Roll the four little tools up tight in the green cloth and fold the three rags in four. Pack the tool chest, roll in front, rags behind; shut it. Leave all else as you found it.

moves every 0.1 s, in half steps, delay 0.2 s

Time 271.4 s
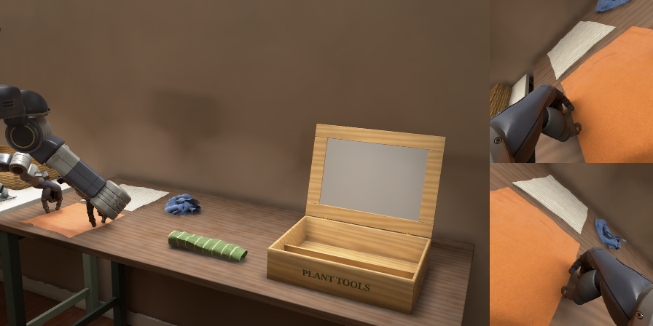C514 R364671694500600500550500587017t515524625i515569625m506543574r490540566l479539560e400620608 L309671726500600500450500413016t515475625i515431626m506457574r490460566l479461560e216620701

R499504499
hold
R499502499
Rt500500499 Lt500500499
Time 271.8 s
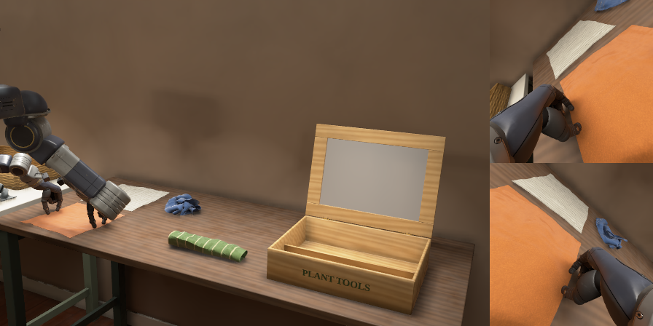C514 R364672694500600500550500587017t515525625i515569625m506543574r490540566l479539560e399620608 L309672726500600500450500413016t515475625i515432626m506457574r490460566l479461560e216621701

Rt500505499i500497500 Lt500494500i500505500
Ri500496500 L499502499i500506500
Rt500504500 Li500506500
Rt500503500i500496500 Lt500495500i500507500
Rt500503500i500496500 Lt500494500i500507500
Ri500496500 Lt500494500i501507500
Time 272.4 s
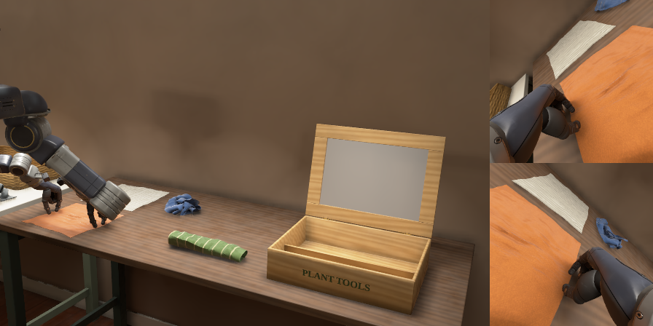C514 R364672694500600500550500587011t515529624i515566625m506543574r490540566l479539560e399621608 L309672726500600500450500413009t515470625i515437626m506457574r490460566l479461560e216621701

Rt500503500i500495500 Lt500494499i501508499
Rt500503500i501495500 Lt500494499i501507499
Rt500503500i501495500 Lt500494500i501507499
Rt500504500i501495500
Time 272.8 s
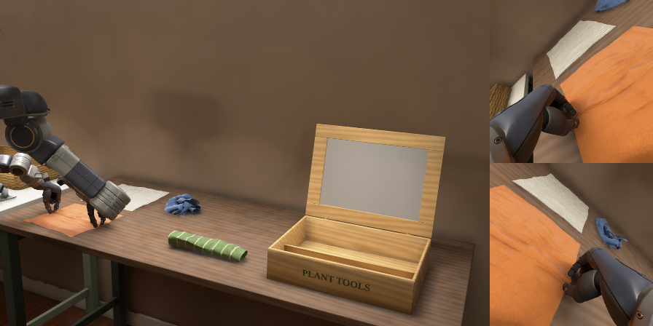C514 R364672694500600500550500587007t515531624i515562625m506543574r490540566l479539560e399621608 L309672726500600500450500413000t515464625i516444626m506457574r490460566l479461560e216621701

Rt500504500i500495500 Lt500494500i501506499
Rt500504500i500495500 Lt500493499i500503499
Rt500504500i501494499 Lt501490497i502510497m500500499r500500499l500500499
Rt500504500i501494499 Lt502484494i503517494m500500497r500500497l500500497
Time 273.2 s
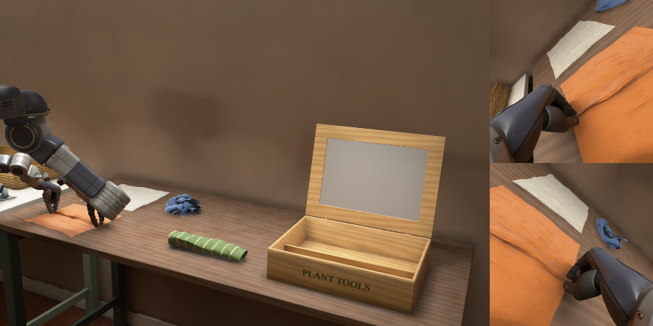C514 R364672694500600500550500587000t515535624i516556626m506543574r490540566l479539560e399621608 L309672726500600500450500413000t515462626i516446626m506457574r490460566l479461560e216621701

Rt500504500i501495499 Lt502479491i504522491l501500497
Rt500505500i501495499 Lm500500497r500500497
Rt500506499i501495498 Lm500500497r500500497l501499497
Rt500508497i501492497m500500499r500500499l500500499 Lm500500497r500500497
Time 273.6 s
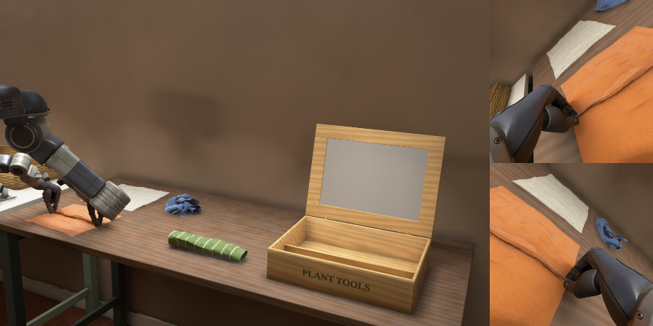C514 R364672694500600500550500587000t515537625i517552626m506543574r490540566l479539560e399621608 L309672726500600500450500413000t515462625i517448626m506456572r490460564l479461557e216621701

Rt501514495i502485494m500500497r500500497l500500497 Lm500500497r500500497l500500498
Rt502519492i504479491 Lm500500497r500500497l500500498
Ri504480492m500500497r500500497l501500497 Lm500500497l500500498
Rm500500497r500500497l501501497 Lm500500497r500499498l500499498
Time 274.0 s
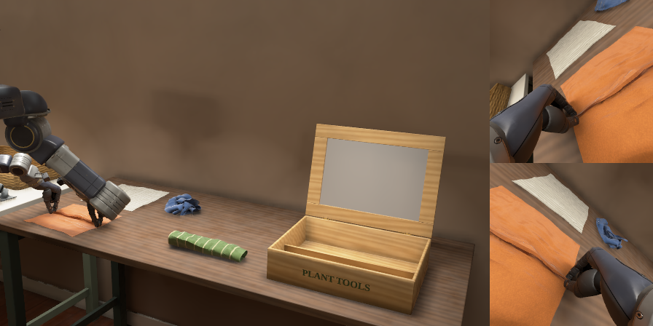C514 R364672694500600500549500587000t515538625i516552626m506543572r490540564l479539558e399621608 L309672726500600500450500413000t515462625i516448626m506456568r490460560l479460554e216621701

Rm500500497 Lm500500497r500499498l500499498
Rt502520493m500500497r500500497l500500498 Lm500499498
Rm500500497r500501497l500500498 Lm500499498r499499499l500499499
Rm500500497l500500498 Lm500499499
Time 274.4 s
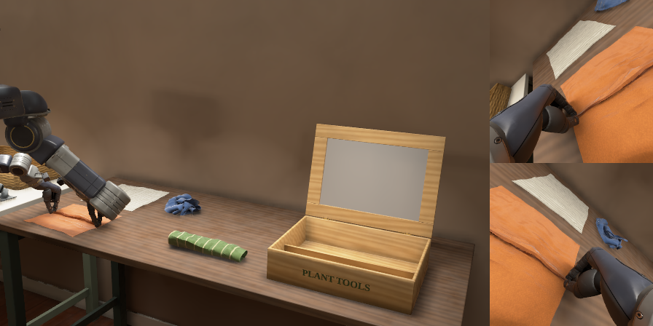C514 R364672694500600500550500587000t515537625i517550625m506543569r490540561l479540555e399621608 L309672726500600500450500413000t515462625i516448626m506456564r491459557l479459552e216621701

Rt502521493m500500497r500501498l500501498 Lr499498499
Ri504481492m500500497r500501498
Rm500501498l500501499
Rr500501499l500501499
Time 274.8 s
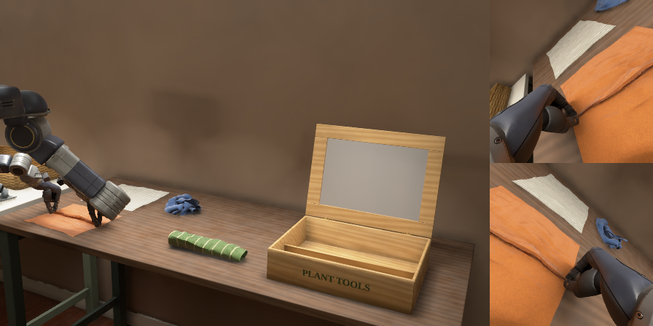C514 R364672694500600500550500587000t515538625i517550625m506544565r490541558l479540553e399621608 L309672726500600500450500413000t515462625i516448626m506455563r490458556l478458551e216621701

Rm500501499r500501499
Rt502521492
Rr499501499
Rr499501499
hold
R500502497 L499502499
R500494497 L497494497e502494507
R498484496 L497482494500498500500
R498470496 L496470493
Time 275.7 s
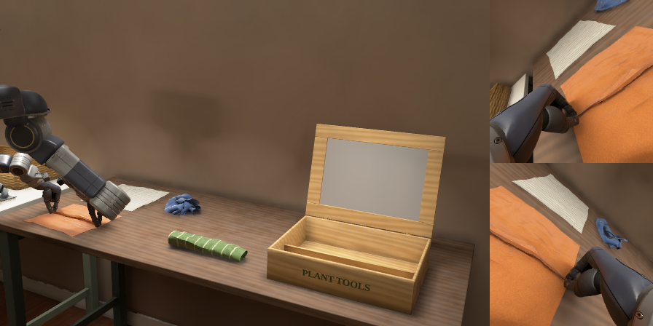C514 R364672694500600500549500587000t515538625i517550625m506545563r490543556l478542551e399621608 L309672726500600500450500413000t515462625i516448626m506455563r490458556l478458551e216621701

R498460493 L494460492
R497454492e512486508 L494454492
R497454492500498500500 L495452490501498501500
R497452492 L495452490
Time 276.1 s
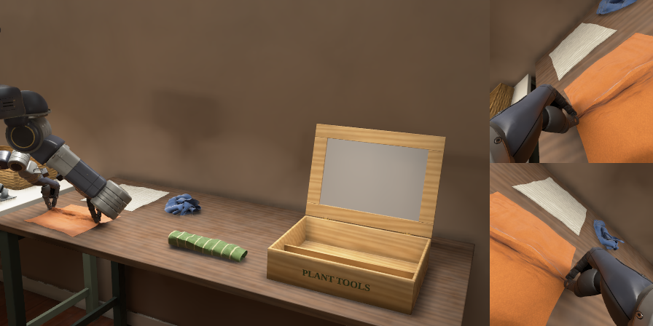C514 R364667693500600500550500587000t515538625i517550625m506545563r490543556l478542551e400620608 L309667725500600500451500413000t515462625i516448626m506455563r490458556l478458551e216619702

R497452492499498499500 L494452489
R495454490 L494454486500498500500e503486517
R495454490500498500500 L492454485
R495452490 L491452486500498500500
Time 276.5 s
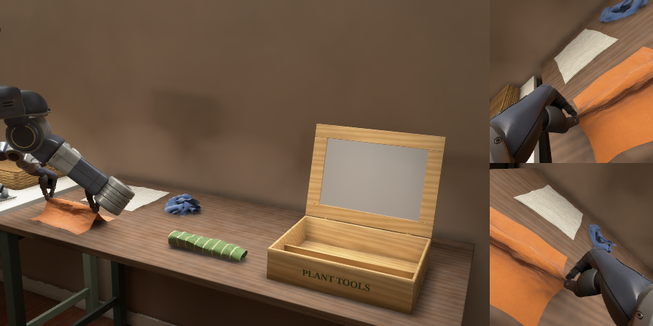C514 R363656692500600500549500587000t515538625i517550625m506545563r490543556l478542551e402617610 L308656723500600500452500413000t515462625i516448626m506455563r490458556l478458551e216618704

R495452487500498500500 L492452485
R495454487500496500500e509484514 L492454485499498501500
R495454487e510482515 L491456483
R494458489500498500500 L492460485500498500500
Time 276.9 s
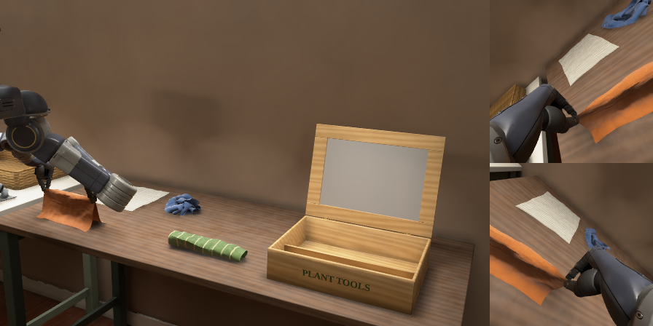C514 R362646690500600500547500588000t515538625i517550625m506545563r490543556l478542551e404615612 L306646720500600500453501412000t515462625i516448626m506455563r490458556l478458551e218615707

R495464490 L494464486
R497472492 L494472489500498500500
R497480494500498500500 L496482493
L498492496
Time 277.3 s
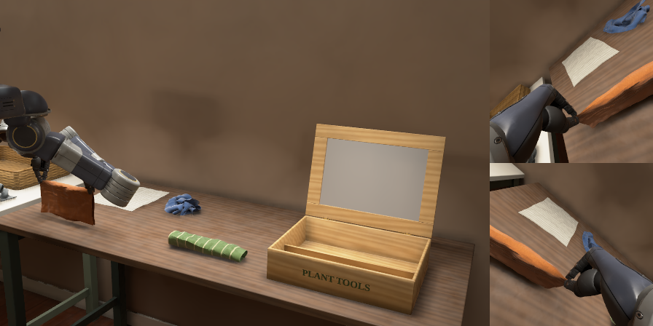C514 R361637688500600500546500589000t515538625i517550625m506545563r490543556l478542551e405612615 L305637717500600500454500411000t515462625i516448626m506455563r490458556l478458551e221614710

L499496499
L499498499
hold
hold
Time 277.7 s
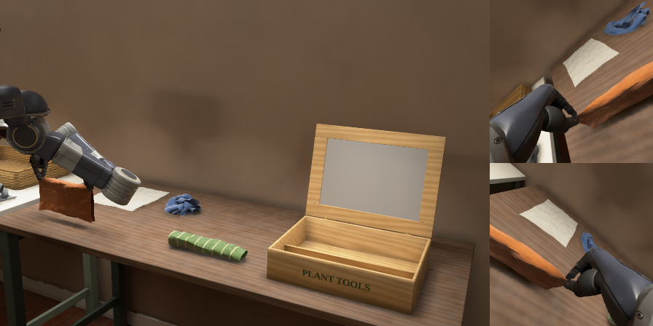C514 R361635687500600500545500589000t515538625i517550625m506545563r490543556l478542551e406612616 L304635716500600500455500411000t515462625i516448626m506455563r490458556l478458551e222613711

hold
hold
hold
L499500499
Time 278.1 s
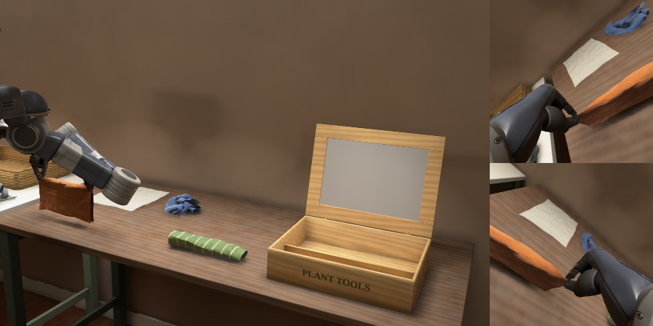C514 R361635687500600500545500589000t515538625i517550625m506545563r490543556l478542551e406612616 L304635716500600500455500411000t515462625i516448626m506455563r490458556l478458551e222613711

R500504500 L500506500
R501512501 L500512503
R503520506 L502518504
R504524507 L503524508
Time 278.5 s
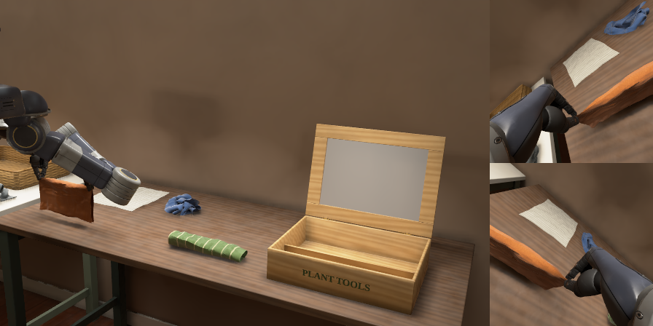C514 R361635687500600500545500589000t515538625i517550625m506545563r490543556l478542551e405612616 L304635716500600500455500411000t515462625i516448626m506455563r490458556l478458551e221613711

R507524512497500500500 L506526514497500500500e497498497
R509524517494500503500 L508524518494500503500
R509522522493500504500e502496510 L509522522493500504500
R512520525492500503500 L512520525490500505500
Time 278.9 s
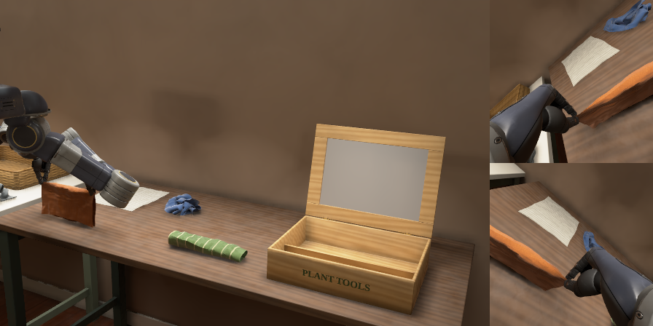C514 R362640689500600499545501589000t515538625i517550625m506545563r490543556l478542551e405613615 L305639718500600500455500411000t515462625i516448626m506455563r490458556l478458551e220614709

R514518526490500505500 L512518525490500505500
R512518525490500505500 L512518525492500503500
R512518525490500505500 L512520525490500505500
R513520524490500505500 L512520525490500505500
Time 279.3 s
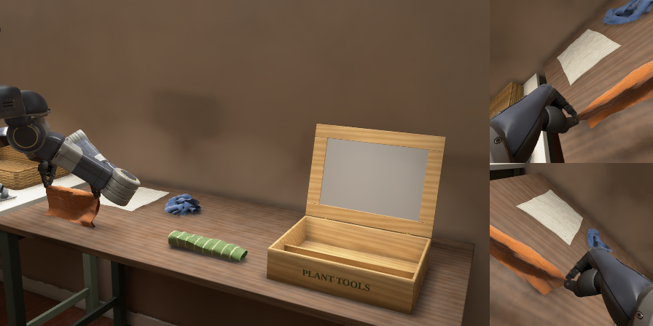C514 R365645695496600492545509589000t515538625i517550625m506545563r490543556l478542551e405613618 L308645724496600492455491411000t515462625i516448626m506455563r490458556l478458551e222614711

R513520524493500504500 L512520525492500503500
R511522524493500504500 L511520524493500504500
R511522524490500505500 L511520524492500506500
R512520525490500505500 L512522525490500505500
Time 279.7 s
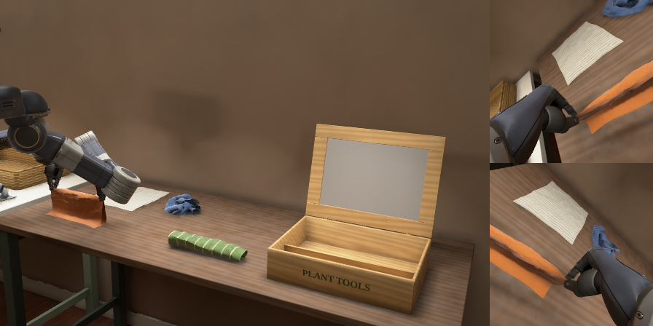C514 R368650700493599485544517588000t514538625i517550625m506545563r490543556l478542551e404612621 L311650729493599485455483412000t515462625i516448626m506455563r490458556l478458551e226614713

R513520524492500503500e499490524 L511522524490500505500
R512522522492500503500 L511522524492498503500
R512522522490500505500 L511520524492500503500e520490513
R511520524492500506500 L511522524490500505500
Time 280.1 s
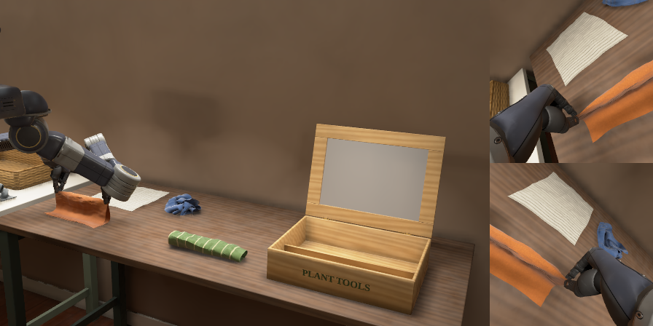C514 R370654705489597479544524587000t514538625i517550625m506545563r490543556l478542551e404611626 L313654734489597479456476414000t515462625i516447626m506455563r490458556l478458551e230613715

R512520525492500506500 L511520524490500505500
R513522524492502503500 L512522525492500503500
R512522522492500503500 L512522525493500504500
R511522524490500505500 L511522524492500506500
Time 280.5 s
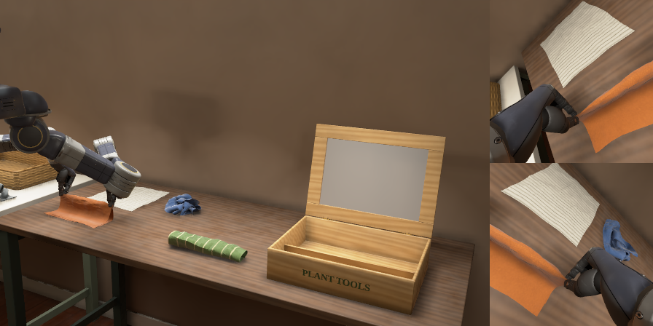C514 R373659711485595471542533585000t514538625i517550625m506545563r490543556l478542551e402611632 L316659740485594470457467416000t515462625i516447626m506455563r490458556l478458551e235611717

R511522524490500505500 L511520524490500505500
R512522522492500503500 L511520524492500503500
R513520524493500504500 L511522524492500503500
R513520524493500504500 L511522524492500503500
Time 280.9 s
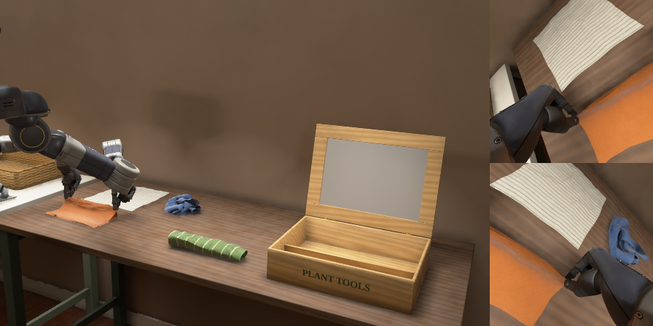C514 R376664716482591464541540582000t514538625i517551625m506545563r490543556l478542551e400610638 L319664745482591464459459419000t515462625i516447626m506455563r490458556l478458551e241610719

R511518521492500503500 L511518521493500504500
R508516518492500503500 L508516518493500504500
R506512511494500503500 L505512513
R504508507 L503508508499500501500
